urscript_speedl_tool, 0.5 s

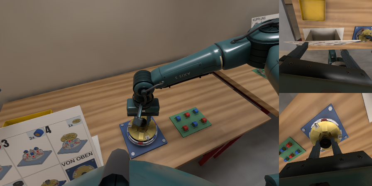R 12 461 291, 0 100 0, -100 0 -2, 34. L -361 184 183, 1 100 0, 99 -1 15, 110. Base. Head -8 45. Camera 566, 0 71 70, 100 0 0

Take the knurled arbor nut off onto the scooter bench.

speedl(in_tool([0.000, -0.001, -0.001, 0.00, 0.00, -2.16]), a=5) # right
rq_move(255) # right
speedl(in_tool([0.000, 0.000, 0.000, 0.00, 0.00, 0.00]), a=5) # left
rq_move(0) # left
set_base([0.000, 0.000, 0.000])
set_head([0.00, 0.00])
